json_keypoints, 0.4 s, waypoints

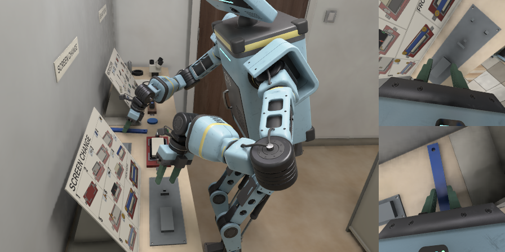R 531 -224 787, 45 -6 -89, -14 -99 0, 26. L 375 306 888, 31 5 -95, -87 -40 -30, 44. Base. Camera 437 1093 1518, -14 -87 -48, -99 13 6
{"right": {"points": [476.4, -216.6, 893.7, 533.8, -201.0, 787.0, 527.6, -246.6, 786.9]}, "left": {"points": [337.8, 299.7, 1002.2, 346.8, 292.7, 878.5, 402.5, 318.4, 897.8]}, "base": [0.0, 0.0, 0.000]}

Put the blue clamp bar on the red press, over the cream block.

{"right": {"points": [464.3, -206.1, 927.4, 521.0, -192.4, 820.6, 516.2, -232.2, 820.5]}, "base": [0.0, -0.1, 0.000]}
